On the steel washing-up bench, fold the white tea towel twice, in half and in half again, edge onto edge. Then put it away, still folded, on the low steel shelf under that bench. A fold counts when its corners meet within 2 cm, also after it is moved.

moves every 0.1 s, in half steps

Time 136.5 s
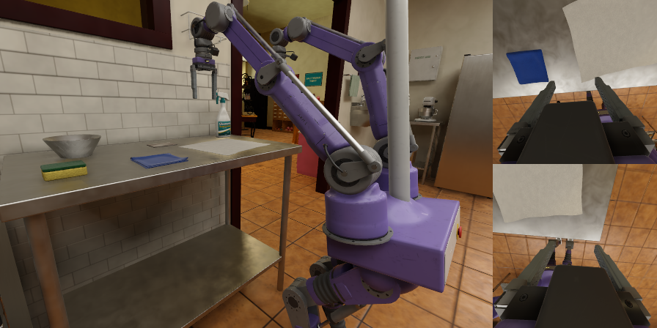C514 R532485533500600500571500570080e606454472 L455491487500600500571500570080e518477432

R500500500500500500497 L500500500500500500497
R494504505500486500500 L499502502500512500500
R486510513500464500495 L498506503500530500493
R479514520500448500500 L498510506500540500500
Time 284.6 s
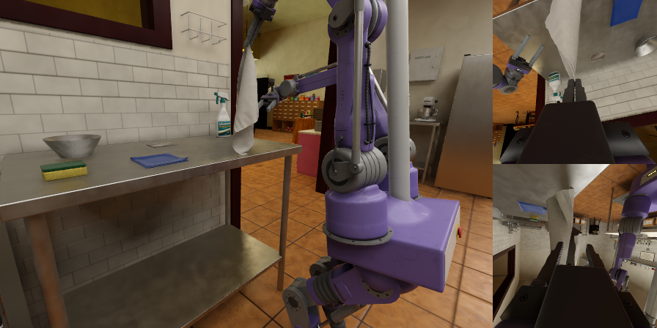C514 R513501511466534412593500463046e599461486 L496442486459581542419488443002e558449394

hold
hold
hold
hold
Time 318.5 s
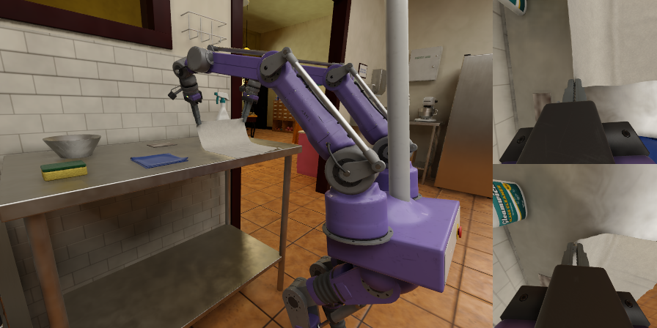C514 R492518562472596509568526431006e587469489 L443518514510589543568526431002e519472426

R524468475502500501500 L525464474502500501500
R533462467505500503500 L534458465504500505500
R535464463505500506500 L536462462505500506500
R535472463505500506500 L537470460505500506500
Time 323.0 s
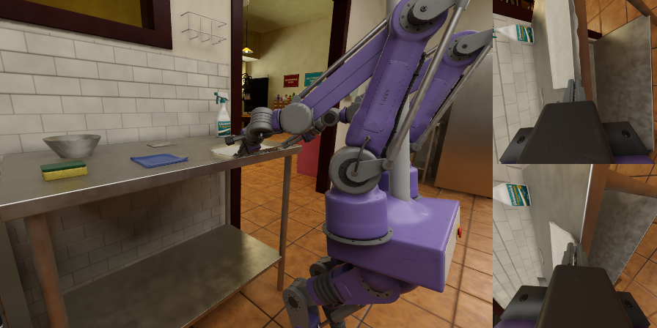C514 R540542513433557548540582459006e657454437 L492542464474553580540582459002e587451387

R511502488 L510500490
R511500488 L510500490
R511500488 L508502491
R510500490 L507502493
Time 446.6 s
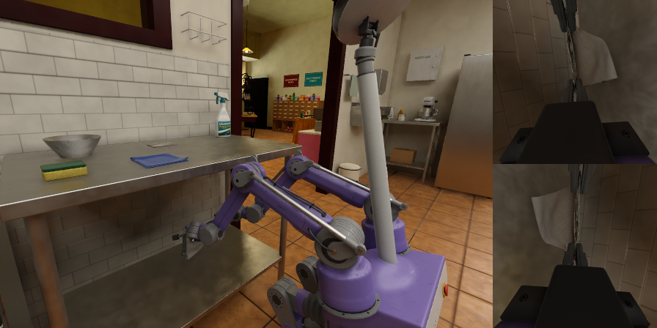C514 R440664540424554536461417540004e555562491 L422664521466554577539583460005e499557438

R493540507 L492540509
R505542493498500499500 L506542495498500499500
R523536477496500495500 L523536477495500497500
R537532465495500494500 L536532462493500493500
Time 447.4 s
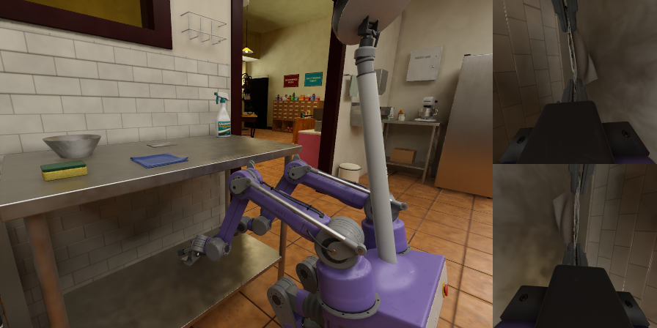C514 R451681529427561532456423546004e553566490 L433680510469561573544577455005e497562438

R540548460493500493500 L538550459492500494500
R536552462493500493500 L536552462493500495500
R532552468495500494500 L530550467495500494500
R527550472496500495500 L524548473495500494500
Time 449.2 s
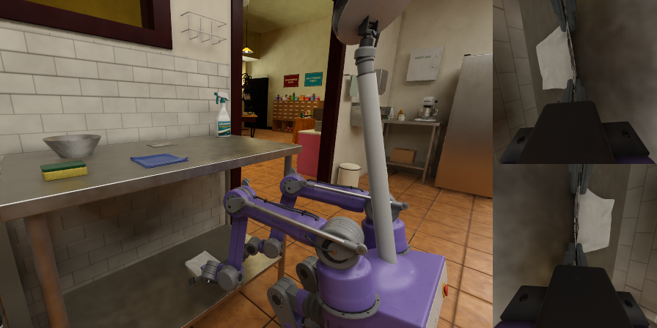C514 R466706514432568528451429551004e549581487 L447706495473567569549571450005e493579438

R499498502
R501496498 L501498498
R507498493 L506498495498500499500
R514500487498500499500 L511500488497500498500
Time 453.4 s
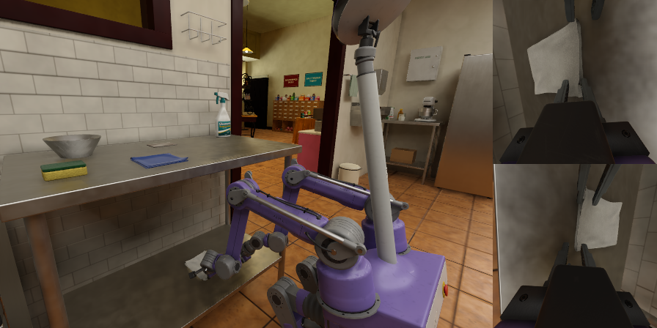C514 R475701506439576520444440557024e550570487 L451705495483578560557558442024e495573440

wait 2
L496498502
L495496504
L498494503
L498494503
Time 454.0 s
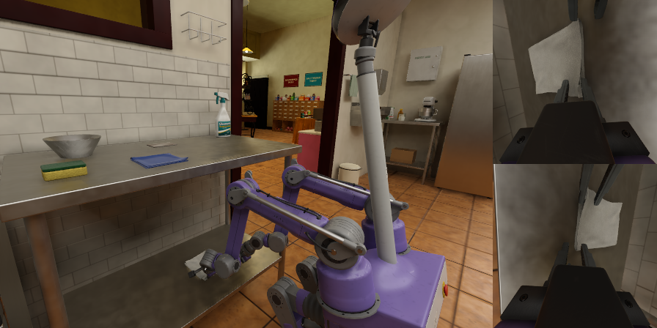C514 R475701506439576520444440557024e550570487 L450704496483578560557558442024e495572440

L498494503
L498496503
L499496502
hold
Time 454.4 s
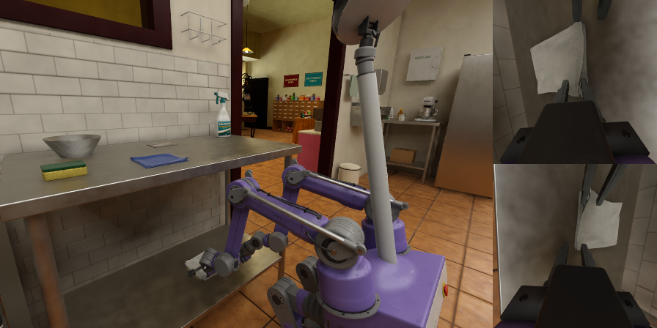C514 R475701506439576520444440557024e550570487 L449703496483578560557558442024e495571440

hold
hold
L498498503
L497494505
L497492505
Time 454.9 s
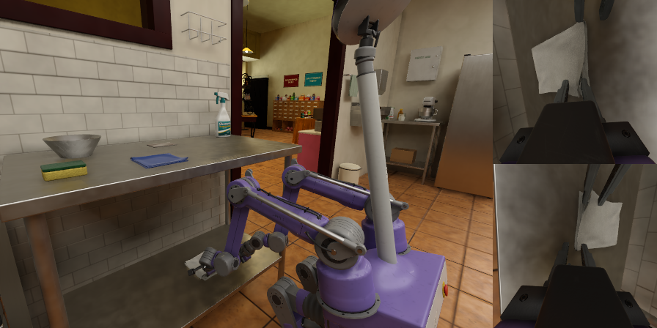C514 R475701506439576520444440557024e550570487 L449703497483578560557558442024e496570440

L497492505
L497494505
L498494503
L499496502
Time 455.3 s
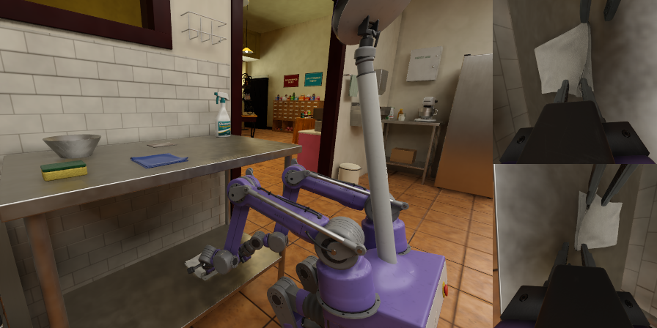C514 R475701506439576520444440557024e550570487 L448701498483578560557558442024e496569440

L499498502
hold
hold
hold
L502500497
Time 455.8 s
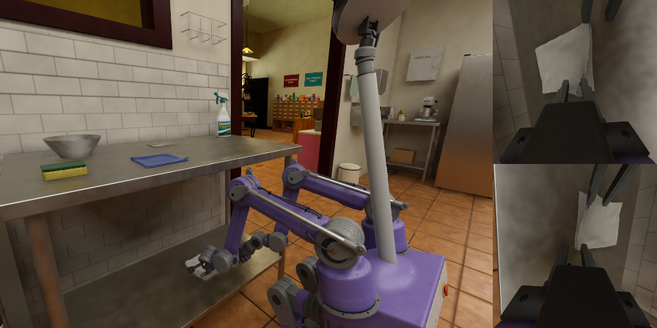C514 R475701506439576520444440557024e550570487 L448701498482578560557558442024e496569440

L503502495
L505504493
L503504495
L505504496
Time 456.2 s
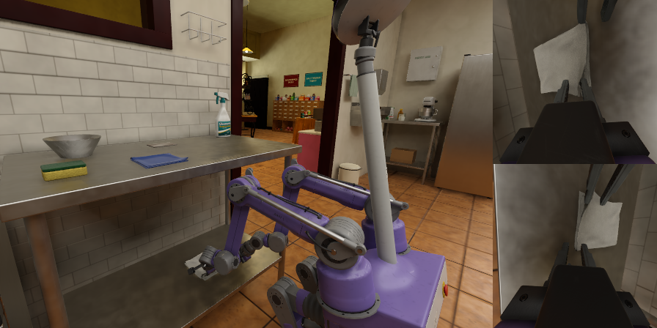C514 R475701506439576520444440557024e550570487 L449702497482578560557558442024e496569440

L505504496
hold
L500502500
L500502500
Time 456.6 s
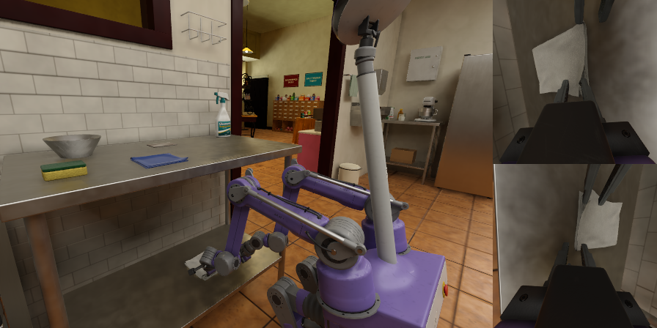C514 R475701506439576520444440557024e550570487 L450702496482578560557558442024e496570440

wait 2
L501502498
L503504499
L503506499
L504506501
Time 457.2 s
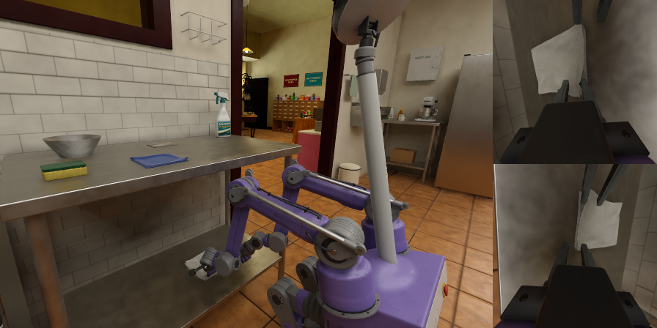C514 R475701506439576520444440557024e550570487 L450703496482578560557558442024e496571440

L504506501
L503506499
L503506499
L503506499
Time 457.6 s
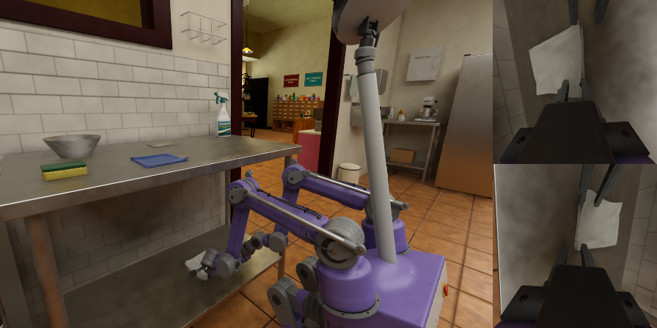C514 R475701506439576520444440557024e550570487 L451704496482578560557558442024e495572440

hold
hold
hold
R481496506
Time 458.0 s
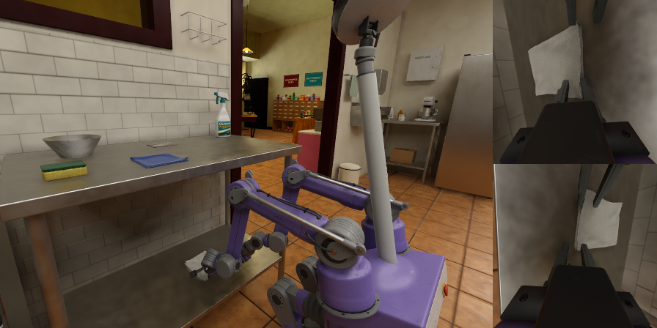C514 R475701506439576520444440557024e550570487 L451705496482578560557558442024e495572440

R462492513 L497498501
R454492517 L497496501
R454494517 L497496501
R454496517 L496496502
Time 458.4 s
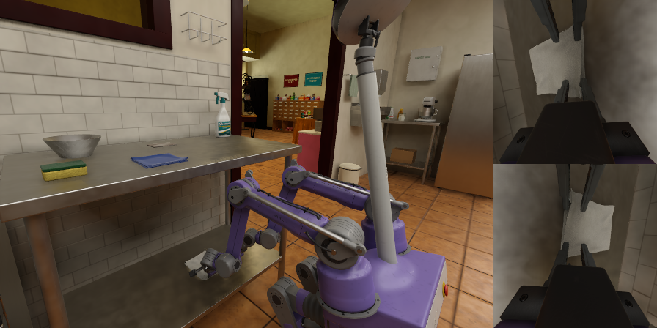C514 R465700510439577520444440557024e550571487 L451704496483578560557558442024e496572440

R454498517 L493494503499500502503
R456502518 L493494503498502503500
R456506518 L495494504497506505506
R459510518 L493492503493508507500
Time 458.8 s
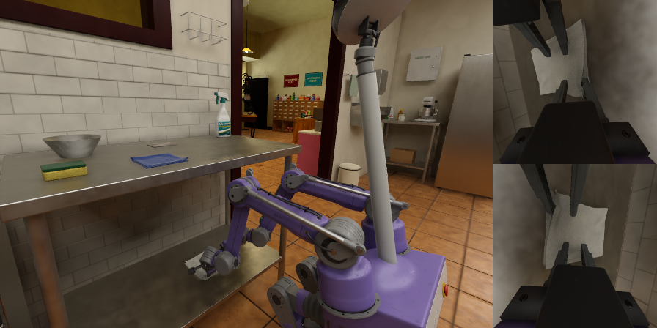C514 R455701514439577520444440557024e549575486 L449703497482579559554558439030e496570440

R465512515 L492492502492506509500
R479512510 L493492503494506508500
R491514503 L493494503495506507500
R497514501 L493496500497504505500
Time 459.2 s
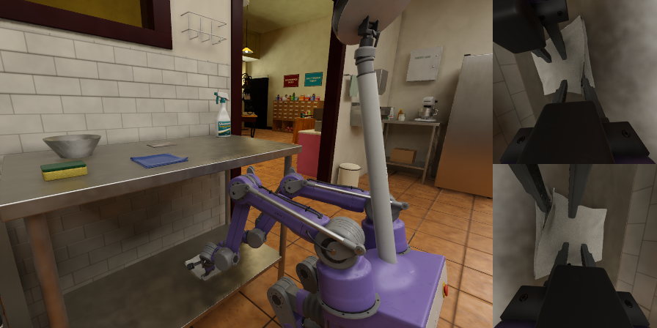C514 R451704516439576520444440557024e549580486 L448701498480581556548558434030e497568441

R500512500 L494496498497502505503
R500508500 L496498499498502503500
R500506500
hold
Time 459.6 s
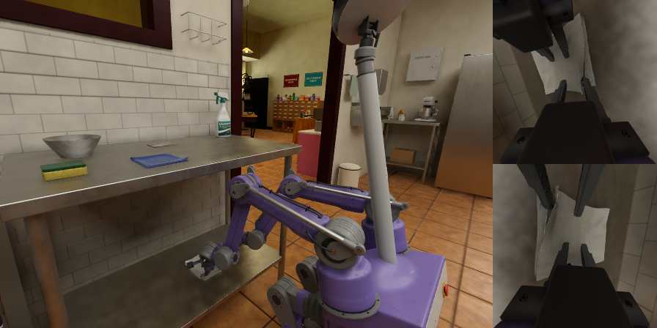C514 R451705516439576520444440557024e548582486 L447701498479581555546558432033e497567441

hold
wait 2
L498504503
L494506505
L494508505
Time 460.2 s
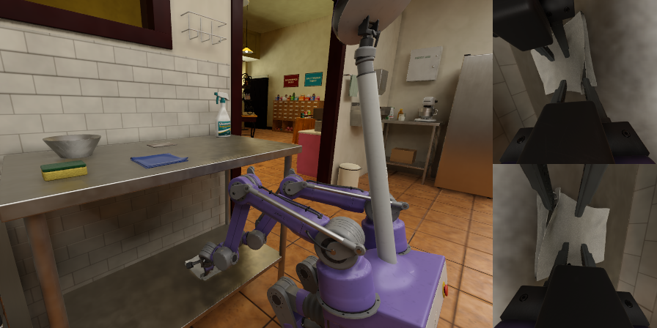C514 R451705516439576520444440557023e548582486 L446702498479581555546558432033e497568441

L495508504
R500504500 L496510502
L497510501
L500508500
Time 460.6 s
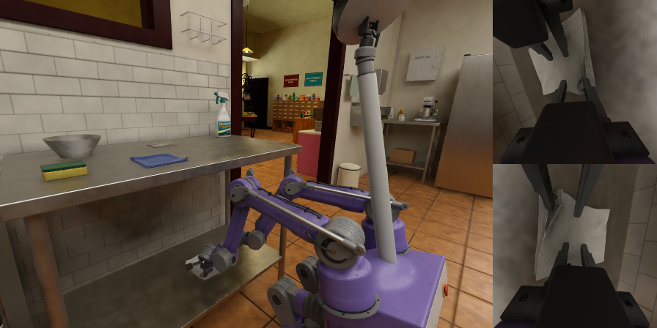C514 R451705516439576520444440557023e548582486 L445704499479581555546558432033e496570441

L500508500
hold
L500502500
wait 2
L499502497
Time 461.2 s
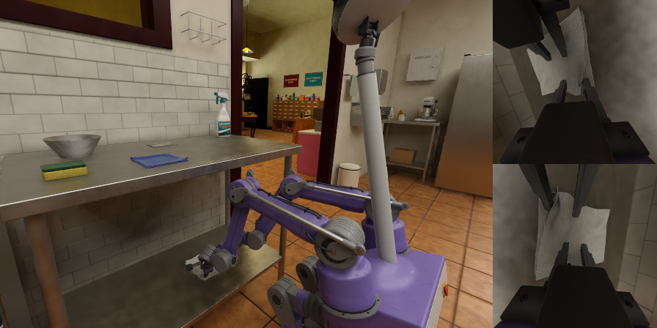C514 R451705516439576520444440557023e548582486 L445705499479581555546558432033e496571441

L500502493
L500500493
L500500493
L500502493
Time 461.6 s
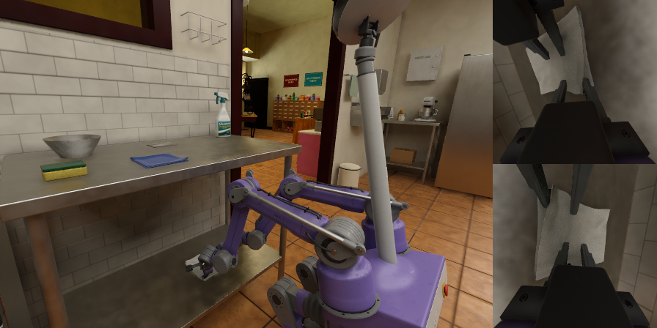C514 R451705516439576520444440557023e548582486 L446705497479581555546558432033e496571441

L500502493
L499500494
L501500496
L501500496
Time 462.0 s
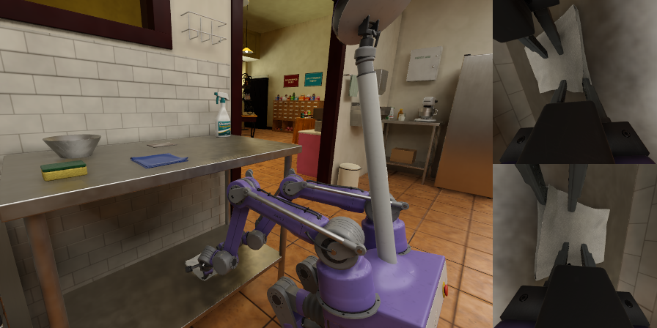C514 R451705516439576520444440557023e548582486 L446705496479581555546558432033e496571440

L501502496
hold
L501502498
L500502500
L500504500
hold
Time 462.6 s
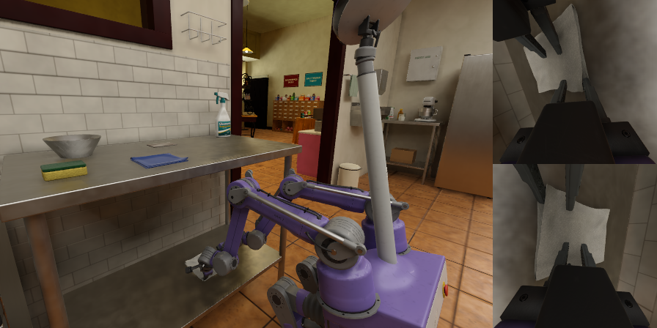C514 R451705516439576520444440557023e548582486 L446705495479581555546558432032e495572440

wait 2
L500498500
L500494500
L502492501
L502490501
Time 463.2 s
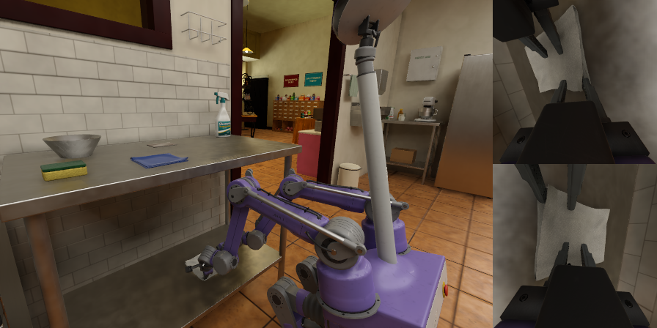C514 R451705516439576520444440557023e548582486 L446704495479581555546558432033e496570440

L501490503
L501492503
L502492504
L503492507
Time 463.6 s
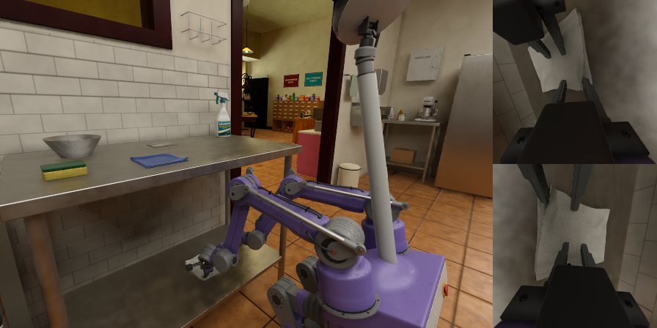C514 R451705516439576520444440557023e548582486 L446702496479581555546558432033e496568440

L503494509
L503496509
hold
L501500503
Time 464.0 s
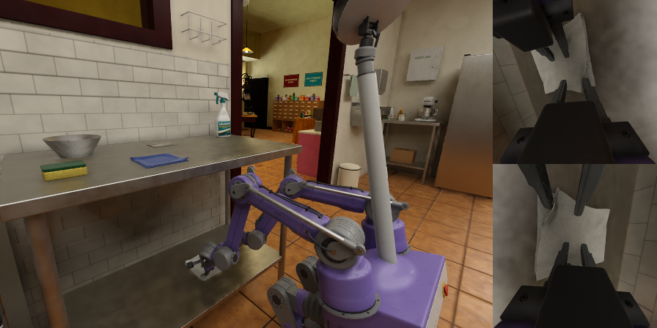C514 R451705516439576520444440557023e548582486 L447701497479581555546558432033e497567440

hold
hold
hold
L498500503
L497498508
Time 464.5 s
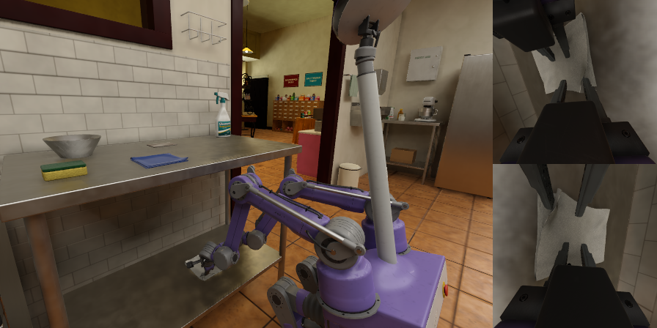C514 R451705516439576520444440557023e548582486 L446701498479581555546558432033e497568441

L497498508
L497500508
L498500506
hold
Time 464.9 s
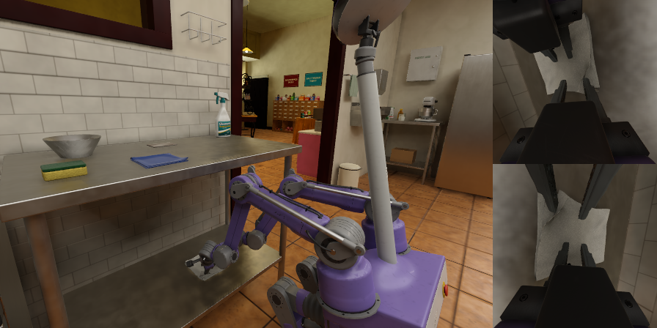C514 R451705516439576520444440557023e548582486 L446700499479581555546558432033e497568441

hold
hold
L504502498
L507504493
L510504490
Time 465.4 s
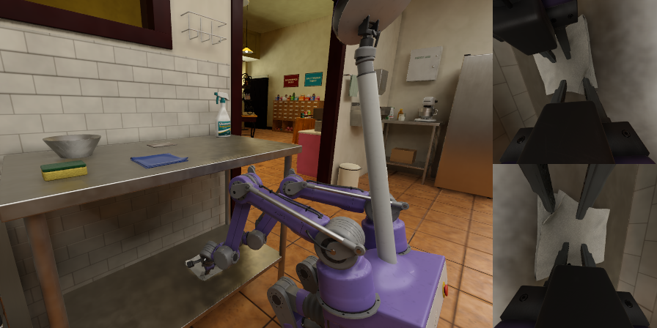C514 R451705516439576520444440557023e548582486 L447701498479581555546558432033e497568441

L510504490
L511502491
L512500489
L515500489
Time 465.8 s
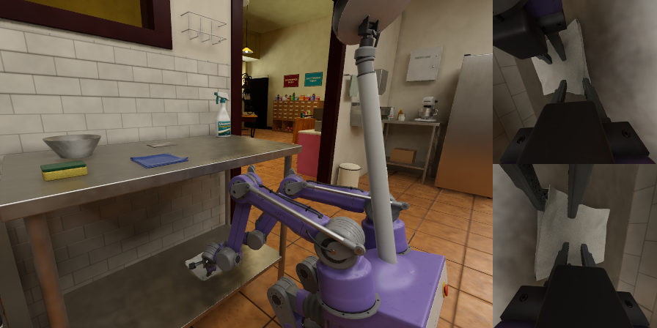C514 R451705516439576520444440557023e548582486 L450701496479581555546558432033e497567441

L514500490
L513500492
L513502492
L509502494
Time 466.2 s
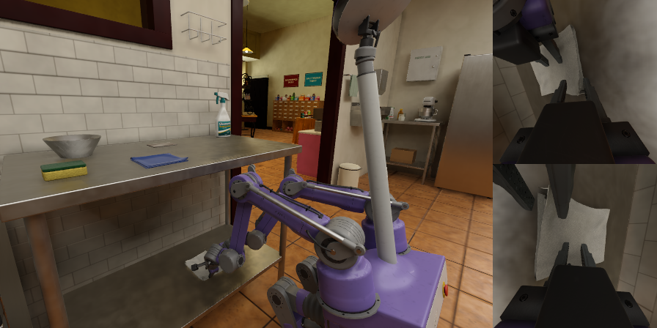C514 R451705516439576520444440557023e548582486 L453701494479581555546558432033e498567441

L504500498
L503500499
hold
hold
hold
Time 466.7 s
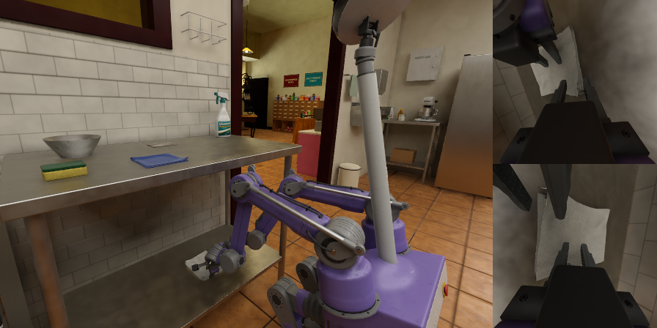C514 R451705516439576520444440557023e548582486 L453701494479581555546558432033e498566441

R500492500
R501482498500500500504
R505478496
R515478493500500500511
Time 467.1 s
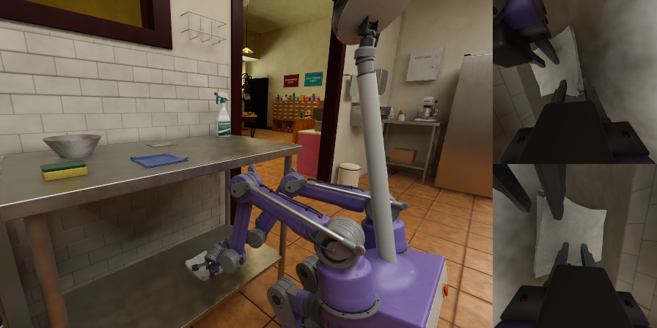C514 R451702515439576520444440557027e549579486 L453701494479581555546558432033e498566441

R534482482
R553488473500500500505
R563494468
R564498467500500500504
